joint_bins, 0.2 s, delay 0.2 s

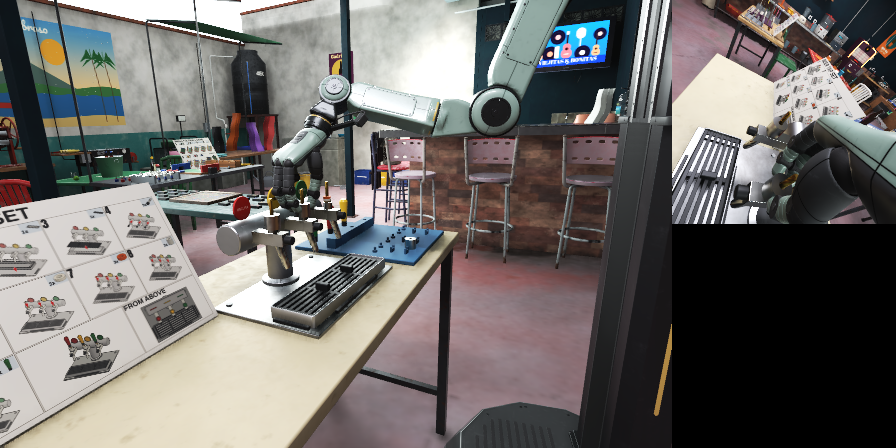R joints -7 14 91 28 -81 -48, 600 174 977, 0 0 -100, 54 84 0, 22, tips 19 34 149, 31 75 150, 8 74 150, -14 52 67. Torso joints 824. Base. Camera 260 948 1149, 31 -92 -25, -95 -31 -4

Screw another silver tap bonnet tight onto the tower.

122 122 136 111 137 160 15 128 128 128 128 128 128 128 128 128 128 128 128 128 128 128 128
